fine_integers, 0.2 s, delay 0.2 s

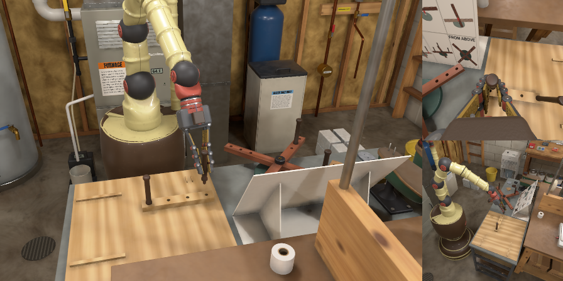R 647 -39 142, 52 -6 -85, -11 -99 1, 15. Base. Camera 1447 -495 793, -73 44 -52, 51 86 1
64666,-3885,14203,29847,-1634,8432,1483,0,0,0

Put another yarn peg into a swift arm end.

69081,6331,16253,30600,2842,8742,889,19,-1,1
